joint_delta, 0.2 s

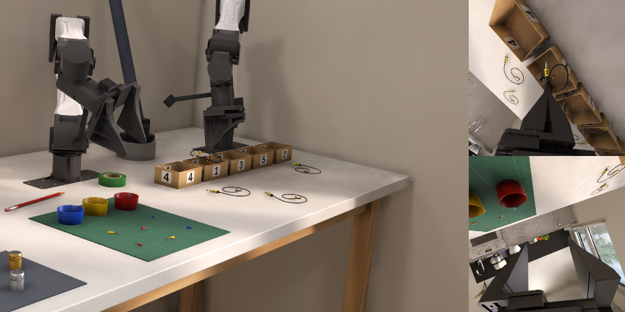R joints -41 -51 151 31 41 -23, 280 -334 125, 86 25 -43, -19 96 18, 75. L joints 58 0 117 45 100 95, 233 -3 75, 31 -17 -93, -57 75 -33, 0. Camera 1324 -1508 471, -54 81 -22, 81 57 9

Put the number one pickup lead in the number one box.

L488525534432465460500
